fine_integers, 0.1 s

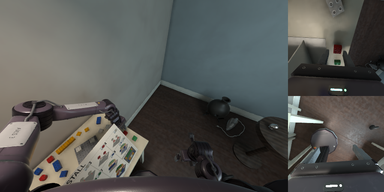R 242 -251 116, 0 0 -100, 0 -100 0, 110. L 444 157 55, -11 -17 -98, 84 -55 0, 45. Base. Camera 133 -2 804, 66 -1 -75, -2 -100 0
24214,-25136,11623,31408,3,-31,11000,44423,15691,5451,26663,14414,-2770,4539,0,0,0

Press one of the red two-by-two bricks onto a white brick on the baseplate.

24221,-25101,11626,31409,0,-17,11000,44325,14729,5391,26643,14335,-2809,4539,-4,21,-4
